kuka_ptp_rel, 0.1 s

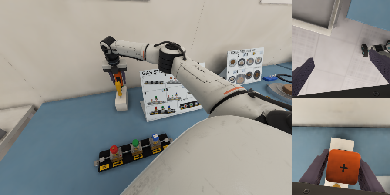R joints 96 25 -95 47 -99 82 -124, 688 -298 1000, 25 -16 -96, -54 -84 0, 57. L joints 10 129 -1 90 129 -99 -1, 329 501 1210, 0 0 -100, 0 -100 0, 128. Torso joints 389. Base. Head -41 41. Camera 133 -56 1365, 56 -50 -66, -66 -75 0

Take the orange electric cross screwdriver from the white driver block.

; hold
